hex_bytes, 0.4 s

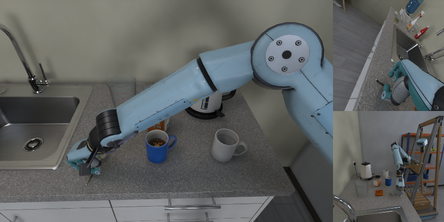R -234 552 341, 0 100 0, -98 0 22, 12, tips 17 28 106, 17 65 107, 6 44 74, -10 40 66, -21 39 60. Camera 594, 2 65 76, 100 -3 0

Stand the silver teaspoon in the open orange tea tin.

802800805800800800DCD800800800800800800800800800800800800800800800
